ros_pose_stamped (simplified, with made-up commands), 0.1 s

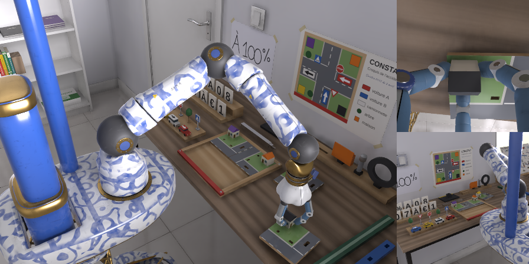R 413 -332 44, 0 0 -100, -35 -94 -1, 30, tips 0 -22 147, 21 14 147, -18 11 145. Base. Camera -178 -778 827, 44 69 -57, 84 -54 0
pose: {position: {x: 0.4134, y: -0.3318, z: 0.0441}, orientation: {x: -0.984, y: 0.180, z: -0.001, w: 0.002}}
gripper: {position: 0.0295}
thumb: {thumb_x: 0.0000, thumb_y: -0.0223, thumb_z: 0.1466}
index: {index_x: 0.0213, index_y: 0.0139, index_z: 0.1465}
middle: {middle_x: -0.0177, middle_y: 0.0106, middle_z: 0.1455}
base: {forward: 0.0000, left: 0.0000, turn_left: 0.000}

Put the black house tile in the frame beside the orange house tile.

pose: {position: {x: 0.4129, y: -0.3294, z: 0.0691}, orientation: {x: -0.990, y: 0.143, z: -0.002, w: -0.002}}
gripper: {position: 0.0146}
thumb: {thumb_x: 0.0000, thumb_y: -0.0054, thumb_z: 0.1390}
index: {index_x: 0.0038, index_y: -0.0036, index_z: 0.1355}
middle: {middle_x: -0.0037, middle_y: 0.0035, middle_z: 0.1385}
base: {forward: 0.0000, left: 0.0001, turn_left: 0.000}
